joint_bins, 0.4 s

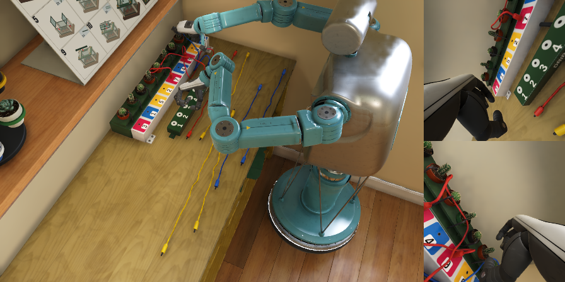R joints 104 0 -94 46 43 -70 46, 751 -79 974, 22 -39 -89, 97 9 21, 27, tips 16 18 106, 16 76 107, 6 44 74. L joints 91 33 -78 103 35 -111 52, 579 242 938, -7 54 -84, -99 -13 0, 11, tips 18 -28 106, 17 -66 107, 6 -43 74. Torso joints 224. Base. Camera 86 1037 2035, 26 -52 -81, -90 -44 0

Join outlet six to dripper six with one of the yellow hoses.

128 127 128 126 128 129 127 73 128 128 128 128 128 128 128 128 128 128 127 128 126 128 128 128 30 128 128 128 128 128 128 128 128 128 128 81 193 100
